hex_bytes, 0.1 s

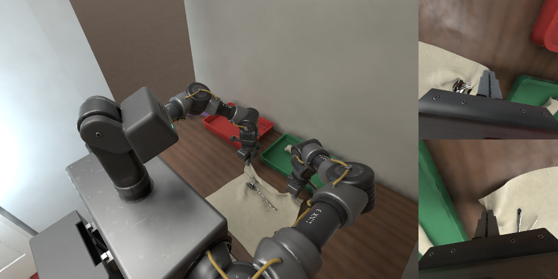R 297 872 535, 2 100 2, -73 3 -69, 2. L 119 871 734, 2 100 2, 73 -3 68, 2. Base. Camera 1755, -6 68 73, 100 9 0

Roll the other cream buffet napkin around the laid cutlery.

8007D3836800800800FFF80182D8367F5805800F79800800800
